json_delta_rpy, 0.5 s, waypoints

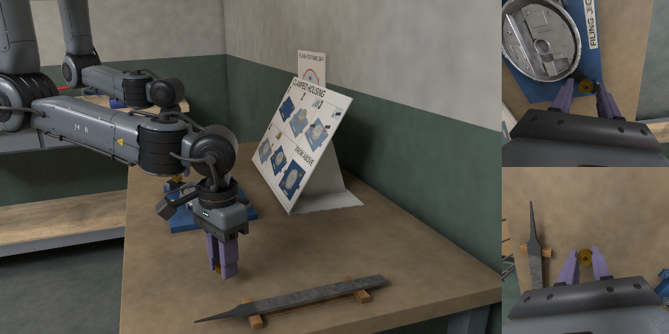R 340 -412 38, 0 0 -100, -47 88 0, 26. L 264 9 71, 0 0 -100, -97 26 0, 44. Base. Camera 300 -1014 431, 15 93 -34, 98 -17 -5

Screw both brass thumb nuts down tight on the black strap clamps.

{"right": {"position": {"x": 22.9, "y": 104.0, "z": 37.3}, "rotation": {"roll": 0.2, "pitch": -0.2, "yaw": 17.6}, "grip": 0.00}, "left": {"position": {"x": 0.3, "y": -0.5, "z": -15.7}, "rotation": {"roll": -0.1, "pitch": -0.1, "yaw": 0.0}, "grip": 0.15}}
